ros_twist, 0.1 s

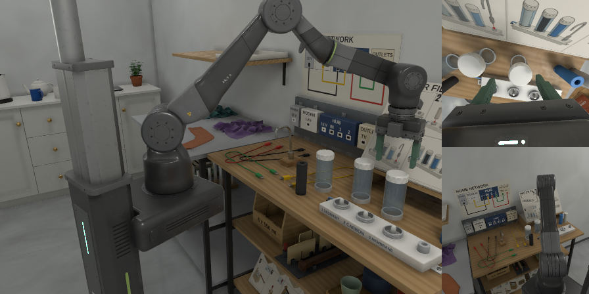R 482 -489 972, 1 0 -100, -1 -100 0, 80. Base. Camera -503 -806 1344, 66 68 -33, 71 -71 -3

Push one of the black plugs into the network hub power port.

twist: {linear: {x: 0.097, y: 0.166, z: -0.001}, angular: {x: 0.02, y: -0.12, z: -0.19}}
gripper: {position: 0.077}
cmd_vel: {linear: {x: 0.000, y: 0.000}, angular: {z: 0.00}}
